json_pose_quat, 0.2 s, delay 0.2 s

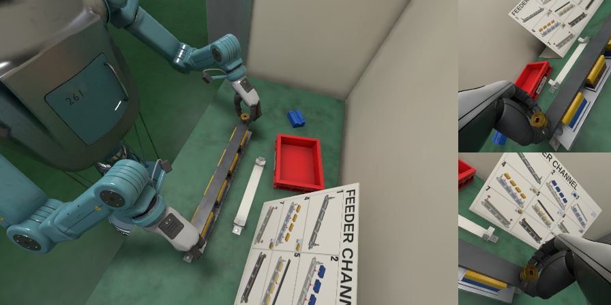R 523 -222 103, 0 0 -100, 95 -30 0, 27, tips 14 25 125, 21 68 126, 4 66 126. L 523 213 103, 0 0 -100, -95 30 0, 26, tips 15 -25 125, 22 -67 126, 4 -66 126. Base. Camera 637 -288 634, -17 53 -83, 94 35 3
{"right": {"position": [0.523, -0.222, 0.103], "rotation": [0.000, -0.805, -0.593, 0.000], "gripper": 0.027, "thumb": [0.014, 0.025, 0.125], "index": [0.021, 0.068, 0.126], "middle": [0.004, 0.066, 0.126]}, "left": {"position": [0.523, 0.213, 0.103], "rotation": [0.001, 0.590, -0.807, 0.001], "gripper": 0.026, "thumb": [0.015, -0.025, 0.125], "index": [0.022, -0.067, 0.126], "middle": [0.004, -0.066, 0.126]}, "base": [0.000, 0.000, 0.000]}

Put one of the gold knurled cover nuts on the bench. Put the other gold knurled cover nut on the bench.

{"right": {"position": [0.522, -0.223, 0.104], "rotation": [-0.001, -0.583, -0.812, 0.002], "gripper": 0.008, "thumb": [0.017, 0.048, 0.117], "index": [0.020, 0.049, 0.120], "middle": [0.004, 0.058, 0.122]}, "left": {"position": [0.523, 0.213, 0.104], "rotation": [0.001, 0.810, -0.587, 0.002], "gripper": 0.009, "thumb": [0.017, -0.048, 0.117], "index": [0.020, -0.048, 0.119], "middle": [0.004, -0.058, 0.122]}}
